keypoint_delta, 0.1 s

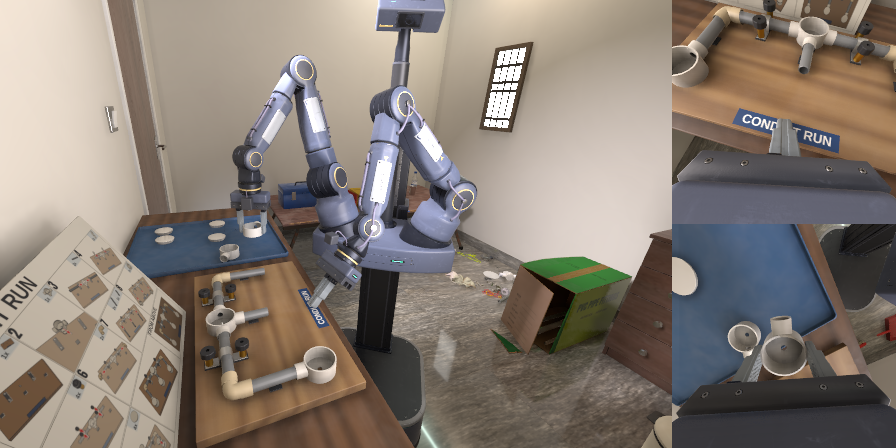R -250 374 891, 0 100 0, 100 0 -5, 59. L -34 442 613, -57 72 -39, -57 -1 82, 0. Base. Camera 478, 1 36 93, 100 -4 0

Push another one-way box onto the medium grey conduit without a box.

R512500481513499479489499522 L504514502508510509513510501 B500500500
